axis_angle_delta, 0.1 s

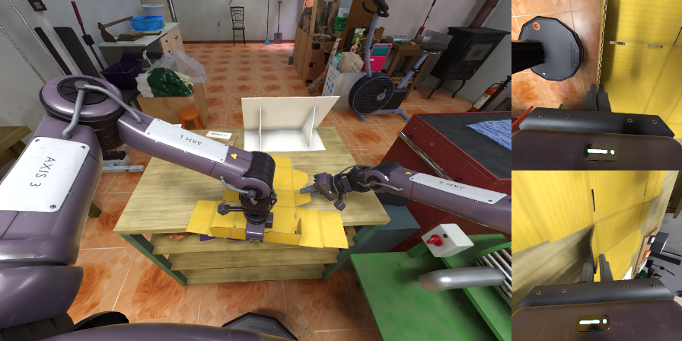R 592 -113 33, 17 70 -69, -2 70 71, 10. L 387 47 55, 1 0 -100, 100 3 1, 3. Base. Head 9 46. Camera 136 11 605, 69 10 -72, 15 -99 0

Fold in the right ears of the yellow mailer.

right position: 0.0 0.0 0.0; rotation: -0.07 -0.23 -0.97 0.1; gripper: 1.0
left position: 0.0 0.0 0.0; rotation: -0.04 0.43 -0.90 0.7; gripper: 0.0
base: 0.0 0.0 0.0
